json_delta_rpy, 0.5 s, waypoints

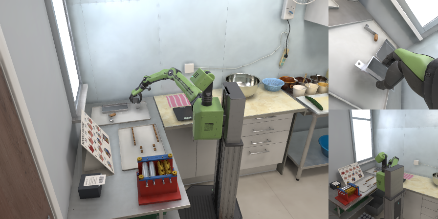R 561 -601 909, 7 -16 -98, 98 22 3, 48, tips 15 15 124, 24 77 126, 6 79 125, -10 41 57. Base. Camera 298 1462 1973, 1 -87 -49, -100 1 -3

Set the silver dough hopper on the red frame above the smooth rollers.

{"arm": {"position": {"x": -8.8, "y": 32.9, "z": 68.3}, "rotation": {"roll": 3.0, "pitch": 1.2, "yaw": 15.3}, "grip": 0.35, "thumb": {"thumb_x": 0.2, "thumb_y": 13.3, "thumb_z": -1.9}, "index": {"index_x": -0.2, "index_y": -7.5, "index_z": -1.1}, "middle": {"middle_x": -0.2, "middle_y": -6.7, "middle_z": -1.2}, "ring": {"ring_x": -1.0, "ring_y": 1.5, "ring_z": -1.3}}}
